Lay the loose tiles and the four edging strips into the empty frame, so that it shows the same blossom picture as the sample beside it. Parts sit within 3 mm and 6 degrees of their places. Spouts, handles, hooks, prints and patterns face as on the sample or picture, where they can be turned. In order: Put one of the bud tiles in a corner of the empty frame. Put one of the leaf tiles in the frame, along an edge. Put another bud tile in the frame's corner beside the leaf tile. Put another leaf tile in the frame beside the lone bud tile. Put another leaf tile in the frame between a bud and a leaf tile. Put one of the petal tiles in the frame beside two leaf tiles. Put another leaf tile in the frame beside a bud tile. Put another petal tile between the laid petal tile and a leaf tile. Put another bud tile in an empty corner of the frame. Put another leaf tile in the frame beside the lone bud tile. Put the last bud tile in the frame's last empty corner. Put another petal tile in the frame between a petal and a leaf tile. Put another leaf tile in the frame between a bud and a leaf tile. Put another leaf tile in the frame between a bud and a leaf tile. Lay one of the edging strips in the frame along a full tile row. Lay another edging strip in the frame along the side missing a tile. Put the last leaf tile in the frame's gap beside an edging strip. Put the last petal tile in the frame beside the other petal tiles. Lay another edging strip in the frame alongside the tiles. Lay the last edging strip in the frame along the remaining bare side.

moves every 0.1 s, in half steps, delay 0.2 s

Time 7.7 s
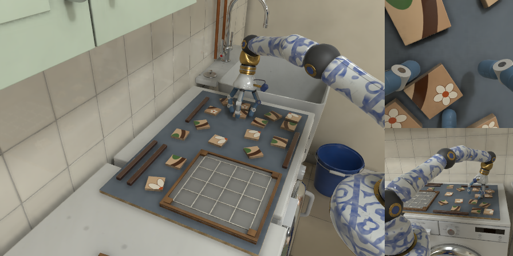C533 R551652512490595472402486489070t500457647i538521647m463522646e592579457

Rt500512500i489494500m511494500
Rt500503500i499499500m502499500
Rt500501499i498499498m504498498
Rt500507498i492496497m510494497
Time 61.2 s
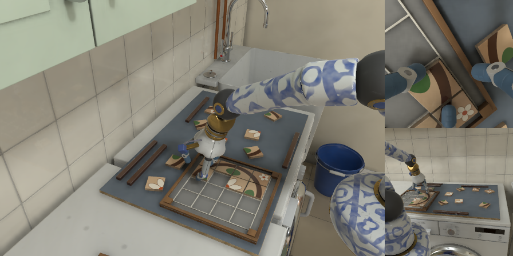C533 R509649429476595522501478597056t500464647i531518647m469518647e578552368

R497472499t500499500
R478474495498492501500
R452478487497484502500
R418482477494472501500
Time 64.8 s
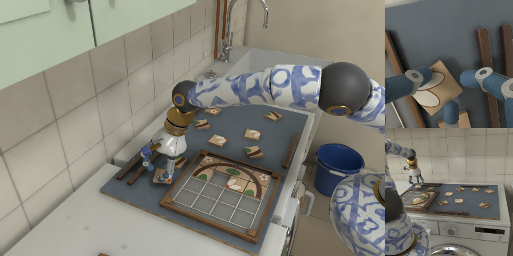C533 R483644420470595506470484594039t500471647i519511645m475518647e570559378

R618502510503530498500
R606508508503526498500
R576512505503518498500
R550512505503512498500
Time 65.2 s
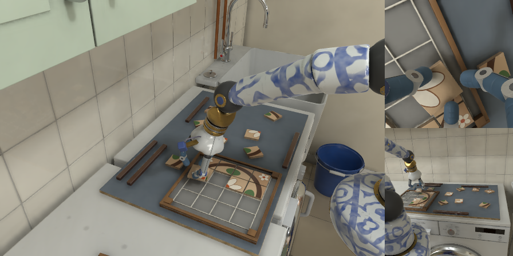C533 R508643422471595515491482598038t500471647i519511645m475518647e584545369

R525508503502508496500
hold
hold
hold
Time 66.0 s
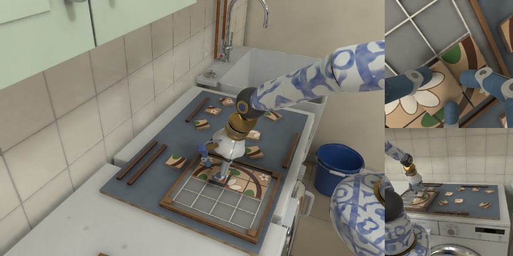C533 R520646422474595520500480598038t500471647i519511645m475518647e589542366

R500508500
R500504500501498502500
R499502498t500503499i503501500m503494498
R499500498500500500500t500497500i508504501m498498499
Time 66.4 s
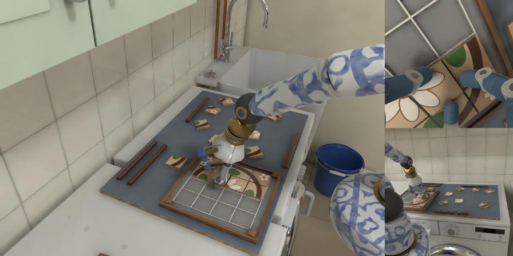C533 R520649422475595521500479598038t500471647i519511645m475518647e587543366

Rt500493500i512506502m494500500
R500500500t500492500i510506502m493500500
Ri506504501m494501500
Rm497501500
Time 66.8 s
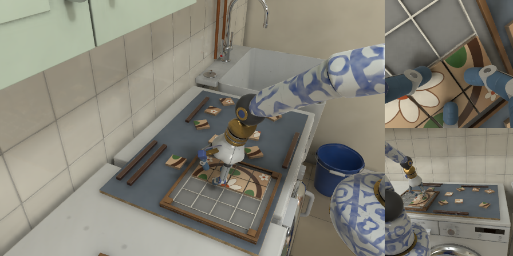C533 R520649422474594521500479598046t500469646i526514646m473518647e587543366

Rm499501500
hold
Rt500501500
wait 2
R500494500
R500488500
R500478500
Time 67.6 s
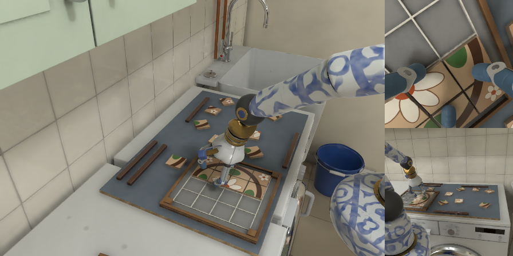C533 R520649422474594521500479598056t500464647i531518647m469518647e587543366

R500470504t500499500
R497468523500494500500
R493470546500486500500e497488534
R489476579497478499500e484490566
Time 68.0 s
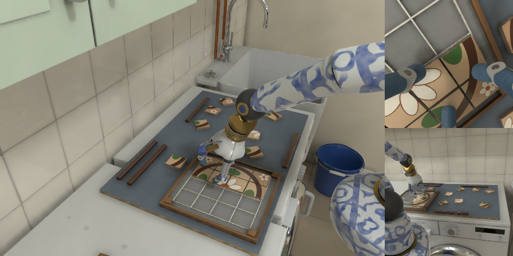C533 R520645422474594521500479598057t500464647i531518647m468518647e589542366

R484482605496472500500e474496593
R482490621496468500500
R481496626498464501500
R481498631498464501500
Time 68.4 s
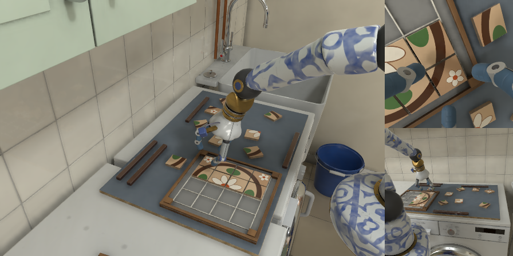C533 R518640438472595515485480597057t500463647i531518647m468518647e586540379

R481500631496464500500
R481500631496464500500
R482504628497464502500
R484514620498466501500e478582614
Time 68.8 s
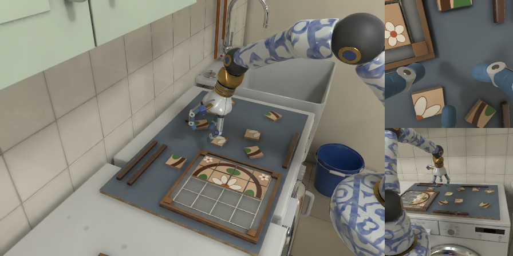C533 R514639464470595505460483590057t500463647i531518647m468518647e579546403

R484526605498472501500
R487542576498480501500
R492550549498486501500
R496536524
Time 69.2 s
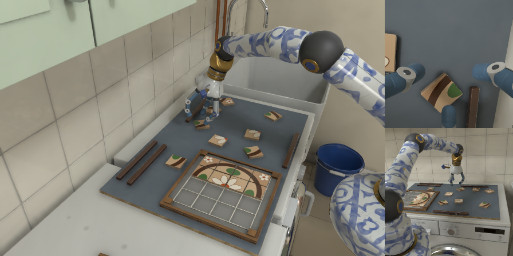C533 R511642489470595495439485578057t500463647i531518647m468518647e575563428

hold
hold
hold
R500506500503498501500
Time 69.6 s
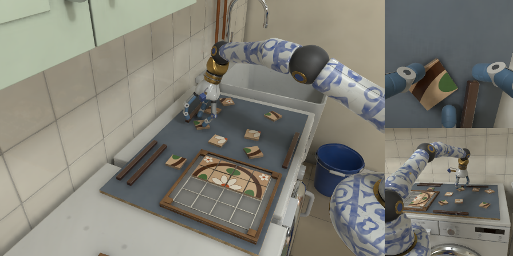C533 R510649496471595492435486574057t500463647i531518647m468518647e575573436

R501510497
R501510497
R500508500t500503500i497498500m503498500
R500506500t500508500i495497500m507496500
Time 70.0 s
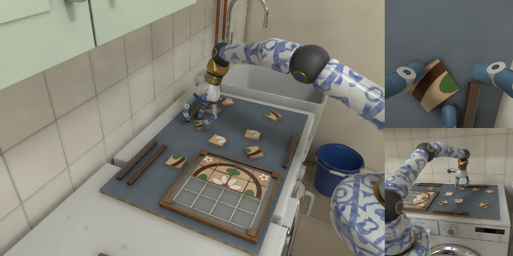C533 R510650496470595493434485574057t500463647i531518647m468518647e574572435

R500504500t500511500m509495500
Rt500505500i495497500m505497500
Rt500505500i495497500m501499500
Rt500503499i497498499m504497498
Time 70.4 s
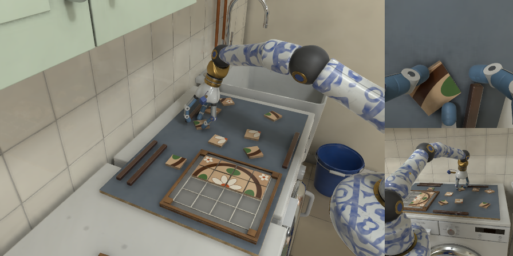C533 R510651496470595493434485574047t500469647i528516647m473516647e574573435

R500502500500498500500t500506498i495497498m508494497
Rt500506498i495497498m509494497
Ri496498498
hold
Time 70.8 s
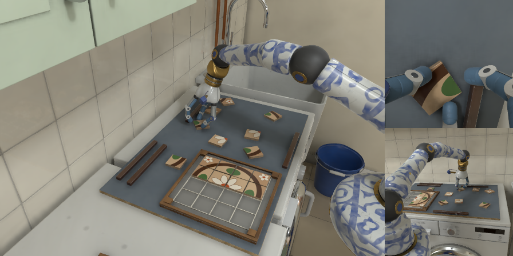C533 R510651496470595493434485573042t500471647i523513646m474517647e574573435

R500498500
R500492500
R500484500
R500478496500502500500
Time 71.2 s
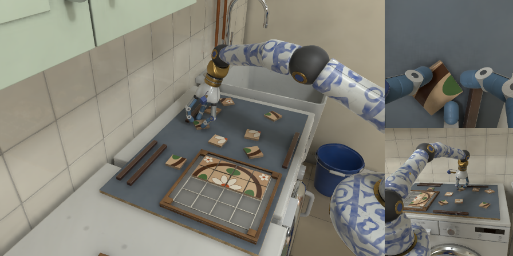C533 R510651496471595493433485573038t500471647i519511644m475518647e574573436

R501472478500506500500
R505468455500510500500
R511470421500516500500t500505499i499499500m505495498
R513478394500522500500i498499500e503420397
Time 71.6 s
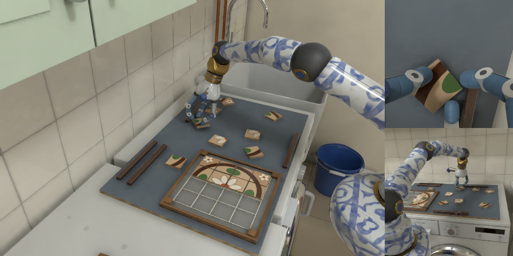C533 R510647494470595493435485574033t500474646i519511644m479515646e575569433

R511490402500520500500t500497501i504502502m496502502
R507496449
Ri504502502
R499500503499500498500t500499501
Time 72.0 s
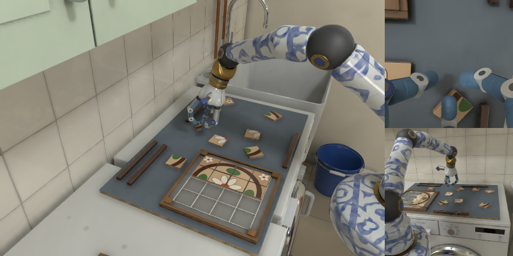C533 R512643475469595498446484582026t500478645i519511644m483510644e576554415

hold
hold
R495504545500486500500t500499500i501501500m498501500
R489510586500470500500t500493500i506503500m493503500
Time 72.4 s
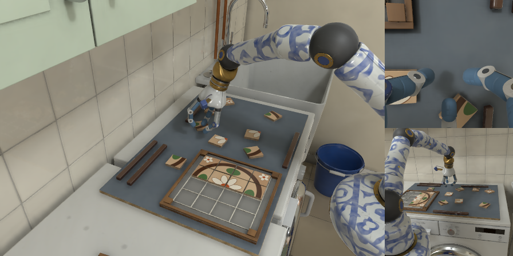C533 R512643474469595498446484583035t500474647i523513646m478513646e576553414

R489528601499466498500t500489500i509505500m490505500
R490536583500472500500
R494524548500484500500i505503500m495503500
R499508517
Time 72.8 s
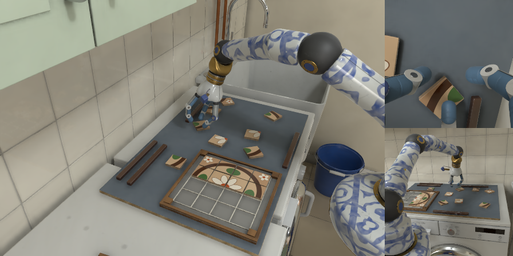C533 R510645488471595493433485573046t500468647i527515646m473515646e574564428

hold
hold
R498506501499500503500
R498512501
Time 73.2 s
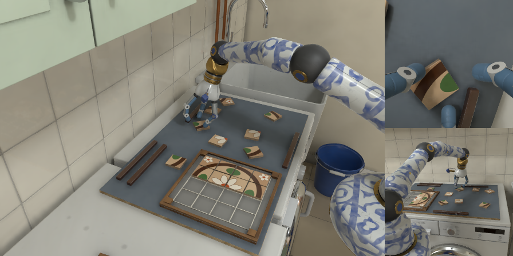C533 R510648494472596491428486568057t500463647i532518646m468518646e575572435

R501514502501500502500
R501510502t500503500i498499500m502499500
R500506500t500509500i493496500m507496500
Rt500502500i498499500m502499500
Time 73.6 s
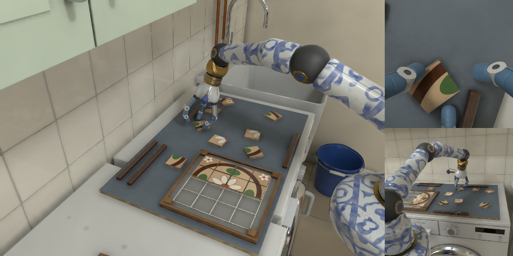C533 R510650494471595491429485568057t500463647i532518646m468518646e575572436

R500502500t500505498i494496498m506496498
Rt500507498i492496498m508495498
hold
hold
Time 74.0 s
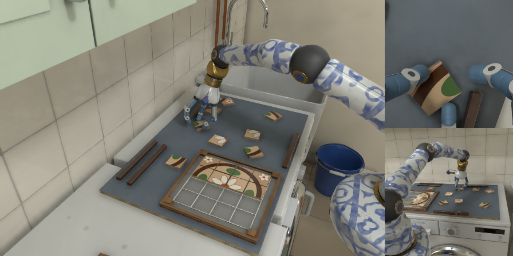C533 R510651494471595491429484568048t500468647i528516646m472516646e574573436

hold
hold
R500496500
R500490500
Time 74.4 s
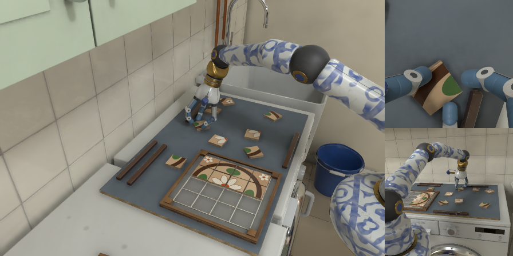C533 R510651494471595491429485568040t500470646i520512645m474517647e574573436

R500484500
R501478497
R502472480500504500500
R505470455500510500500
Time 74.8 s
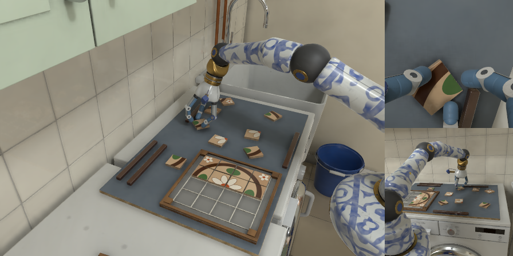C533 R510649494471595491429484568040t500470646i520512645m475517646e575572435

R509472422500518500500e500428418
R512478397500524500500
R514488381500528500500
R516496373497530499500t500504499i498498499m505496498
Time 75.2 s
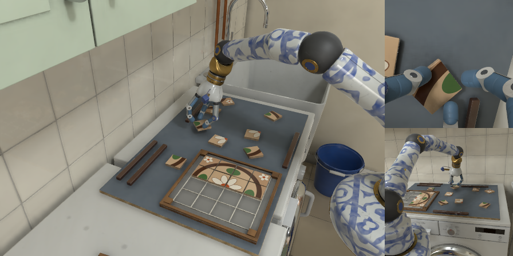C533 R511644482469595494435484575038t500471646i520512645m475516646e575561426

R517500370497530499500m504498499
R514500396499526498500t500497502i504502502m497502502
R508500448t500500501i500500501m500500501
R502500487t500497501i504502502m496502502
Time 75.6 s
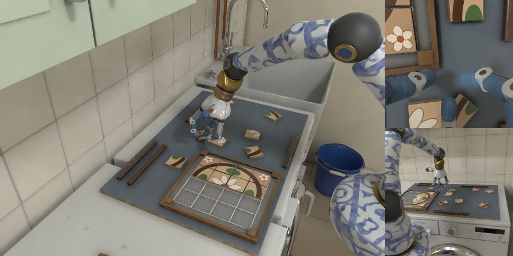C533 R514643456467595500453484587028t500476645i519511644m481511644e580546404

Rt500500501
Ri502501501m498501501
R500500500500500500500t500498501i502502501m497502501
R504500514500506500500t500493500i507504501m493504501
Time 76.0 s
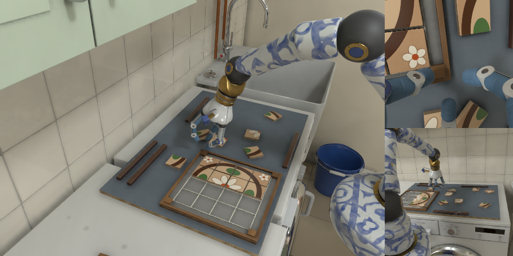C533 R514642452468595501456484588035t500474647i522513646m478513646e582543398

R510500532501514502500t500489499i509506500m491505500
R519500561501524502500
R525500588499534503500
R528500604499542503500t500499500i502501500
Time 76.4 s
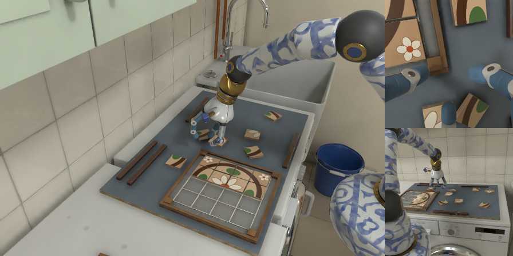C533 R516643457468595504463484591051t500466647i529517647m471517647e581544399

R533500611502546503500m499501500
R532498614502546503500e480528533
R533498616502546503500
R532502614504548502500
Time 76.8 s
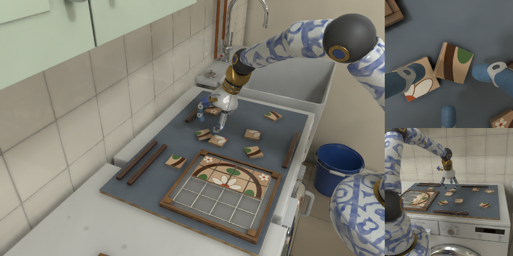C533 R522643479469594514493483598057t500463646i532519646m468518647e579547407

R532500614504548502500
R531500617504548502500
R533500616504546502500
R531500612504546502500e488560557
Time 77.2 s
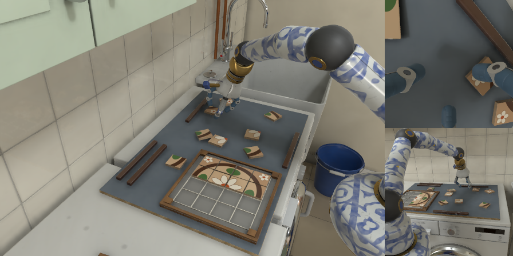C533 R529642504474593525528482594057t500463646i532519646m468518647e575555416

R531502612504546502500e493568562
R528508607505544501500e501570567
R525512599505540501500e510570571
R521520576504530502500e514560562
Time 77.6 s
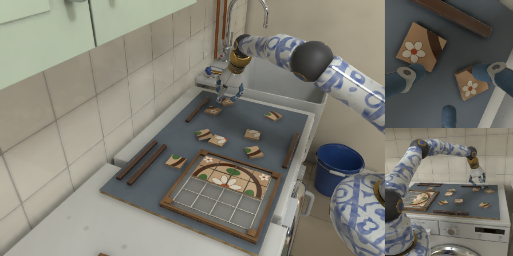C533 R537643529484593534558481579057t500463646i532519646m468519647e573568429

R514530550503520501500
R507524526503510501500
hold
R500500500501500502500
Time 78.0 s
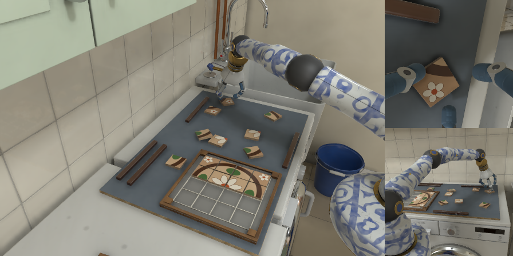C533 R541648543491592539573479566057t500463646i532519646m468519647e576581442

R499500498
hold
hold
R500498500
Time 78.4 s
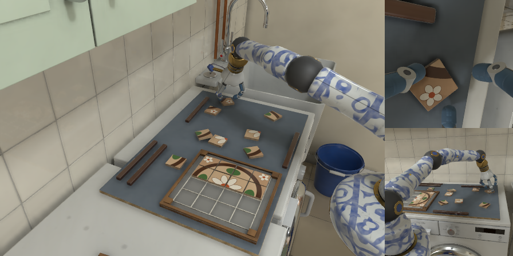C533 R541648544491592539573479565057t500463646i532519646m468519647e576583443

R501498502
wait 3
R500506500500502500500
R500512500
R499512498500502500500
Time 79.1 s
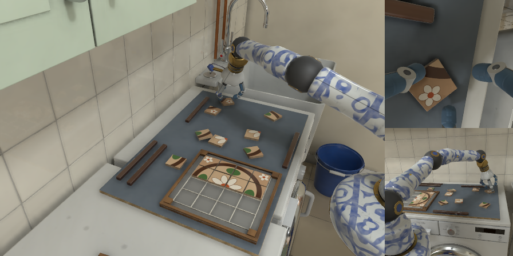C533 R541648544491592539573479565057t500463646i532519646m468519647e576583443

R499510498t500502500i498499500m502498500
R500506500t500508500i493496500m507496500
Rt500503500i499499500m501499500
Rt500504499i494496498m506497498
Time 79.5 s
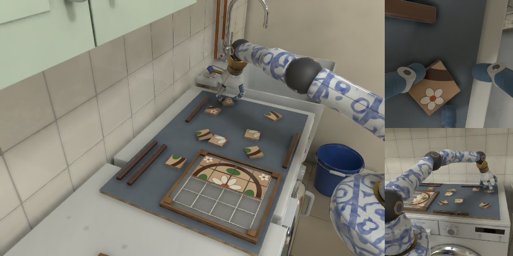C533 R541650544491592539574479564057t500464646i531518646m468518647e576584443

R500502500t500506499i493495498m508495498
R500502500t500506499m508495498
hold
hold
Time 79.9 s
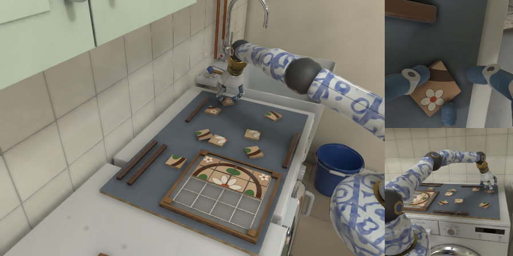C533 R541651544491592539574479564044t500469646i525514645m473516646e576584444

Ri499500500
hold
R500496500
R500490500
R500484500
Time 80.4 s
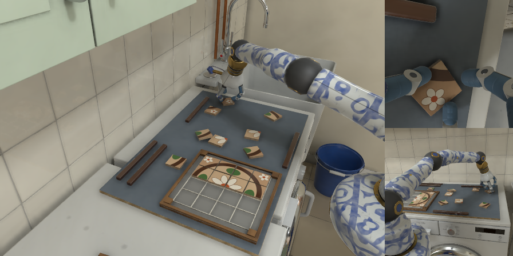C533 R541651544491592539574480564040t500470646i521512645m474517646e576584444

R499478498500498500500
R496472486500488500500
R493468469502474499500
R488470446502456499500
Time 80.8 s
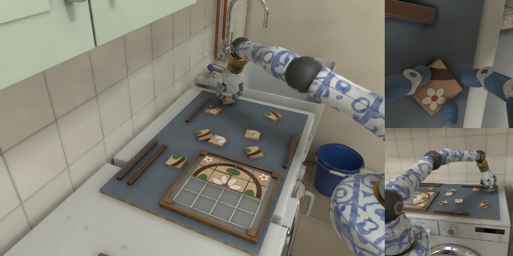C533 R541648544491592539574480564040t500469646i521512645m475517646e576583443

R484478428500442500500
R480488416498432501500e512428458
R478494410500428500500
R478498410500426500500
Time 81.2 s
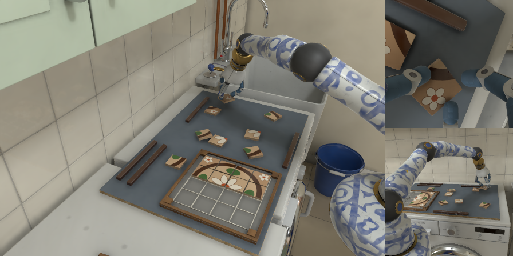C533 R538642533480591536552479583040t500469646i521512645m475517646e576569435

R478500410497426499500
R478500413497426499500
R477498411498424501500
R478498413498424501500
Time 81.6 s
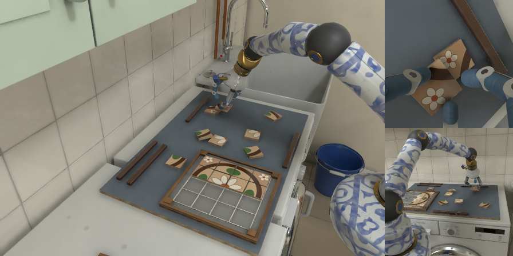C533 R533642514464591520502479598040t500469646i521512645m475517646e581556429

R477498411497424499500
R475500412497424499500e501498497
R475500412497426499500e492504495
R474500411497424499500e491508496
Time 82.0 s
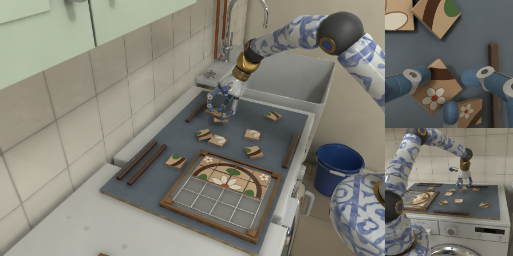C533 R527642494459591498450479584040t500469646i521512645m475517646e585551428

R474500411499424498500
R474500411500426500500
R474500411497426499500
R473498409497424499500
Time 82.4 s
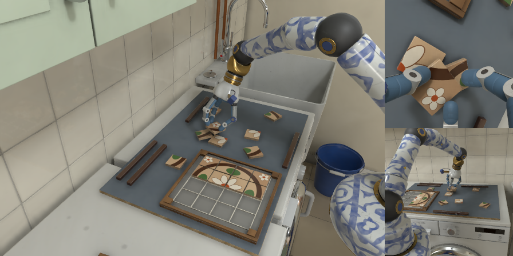C533 R522642474467591476413480545040t500469646i521512645m475517646e583552427

R471500410497426499500
R473500409497426499500
R474500411500428500500
R473500409500428500500e463532466
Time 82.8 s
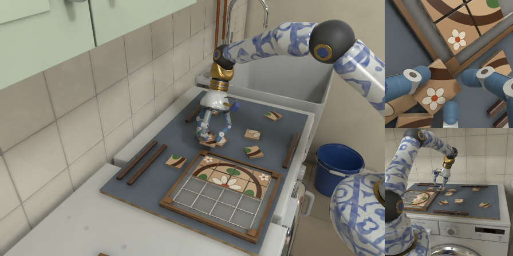C533 R516642454485591462402481493040t500469646i521512645m476517646e579555424

R473500406499426498500
R472500404499426498500
R473500406500426500500
R473500406500426500500
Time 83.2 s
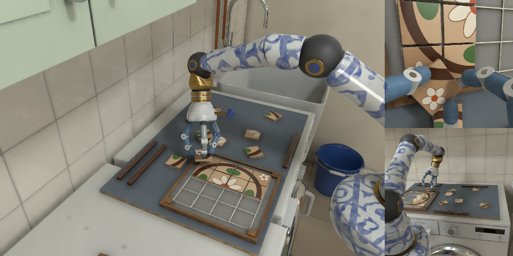C533 R511642435508591459420481443040t500469646i521512645m476517646e571562418

R474502408500428500500
R476506414499432498500
R479510424497440499500
R484516442498456501500
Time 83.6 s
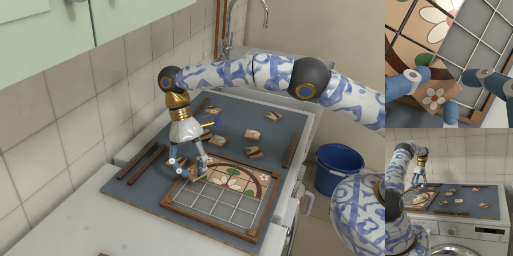C533 R505642416528591469462482410040t500469646i521512645m476517646e564573409

R492516463500472500500
R497510483500486500500
hold
R500500500
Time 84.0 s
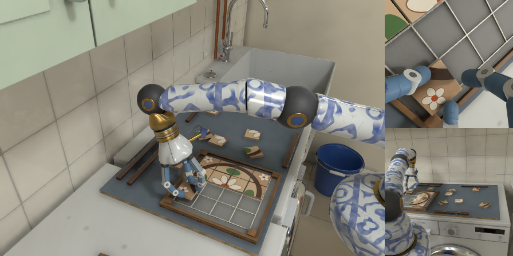C533 R502645404537591480494481402040t500469646i521512645m476517646e558586402

hold
R500502500
R499506498501502502500
R498512497504502502500
